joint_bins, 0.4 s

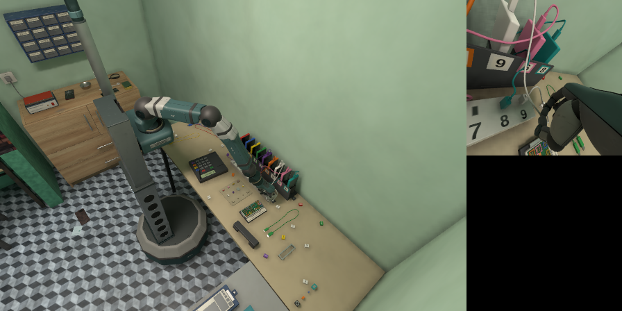R joints 54 77 74 -8 0, 459 -516 63, 0 1 -100, 59 -81 -1, 0, tips 18 38 107, 20 51 108, 6 45 64. Torso joints 806. Base. Camera -174 -1052 1249, 41 55 -73, 82 -58 1

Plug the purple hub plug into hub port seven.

129 140 116 128 127 1 128 128 128 128 128 128 128 128 128 128 128 128 128
